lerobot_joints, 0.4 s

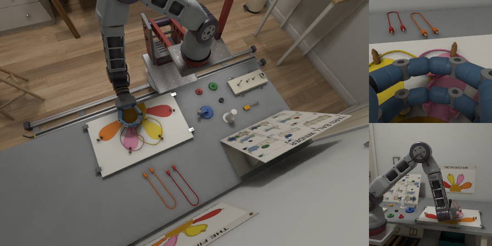R joints 82 45 122 98 70 -76, 602 -468 59, 95 -8 -31, -9 -100 -1, 0, tips 18 -6 132, 18 5 133, -18 5 131, -18 -9 131. Torso joints 341. Base. Camera 891 -418 790, -27 22 -94, 42 90 9
{"j1.pos": 82.3, "j2.pos": 44.8, "j3.pos": 122.1, "j4.pos": 98.2, "j5.pos": 69.5, "j6.pos": -76.0, "grip.pos": 0, "thumb_x.pos": 18.4, "thumb_y.pos": -5.9, "thumb_z.pos": 132.0, "index_x.pos": 18.4, "index_y.pos": 4.6, "index_z.pos": 132.5, "middle_x.pos": -18.4, "middle_y.pos": 4.8, "middle_z.pos": 130.8, "ring_x.pos": -18.4, "ring_y.pos": -9.3, "ring_z.pos": 130.5, "t1.pos": 341.3, "forward.pos": 0.0, "left.pos": 0.0, "turn_left.pos": 0.0}

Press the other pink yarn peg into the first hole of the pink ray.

{"j1.pos": 82.3, "j2.pos": 44.4, "j3.pos": 122.3, "j4.pos": 98.1, "j5.pos": 69.7, "j6.pos": -75.9, "grip.pos": 0, "thumb_x.pos": 18.4, "thumb_y.pos": 1.3, "thumb_z.pos": 127.0, "index_x.pos": 18.4, "index_y.pos": -7.5, "index_z.pos": 125.4, "middle_x.pos": -18.4, "middle_y.pos": -4.3, "middle_z.pos": 125.4, "ring_x.pos": -18.4, "ring_y.pos": -0.6, "ring_z.pos": 125.9, "t1.pos": 341.1, "forward.pos": 0.0, "left.pos": 0.0, "turn_left.pos": 0.0}
